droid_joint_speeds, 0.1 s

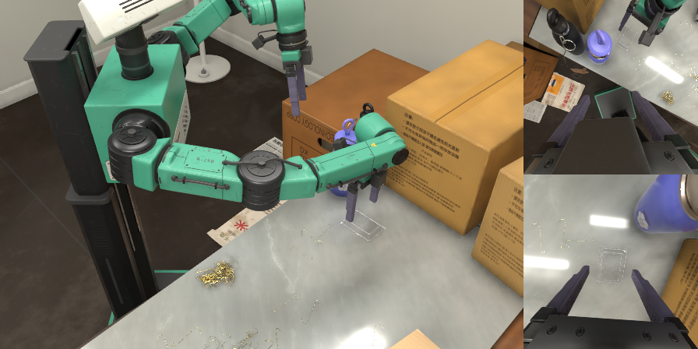R joints 83 17 -83 45 -96 89 -107, 549 -75 826, -3 3 -100, 70 71 0, 80. L joints 114 52 -83 125 113 -89 66, 401 85 1019, 11 -20 -97, -20 -97 17, 80. Torso joints 673. Camera 369 -995 1750, -5 75 -66, 100 3 -4

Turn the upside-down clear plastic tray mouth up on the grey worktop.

[-0.06, -0.01, -0.10, 0.16, -0.13, -0.13, 0.27, 0.00, 0.00, 0.00, 0.00, 0.00, 0.00, 0.00, 0.00, 0.00, 0.000]
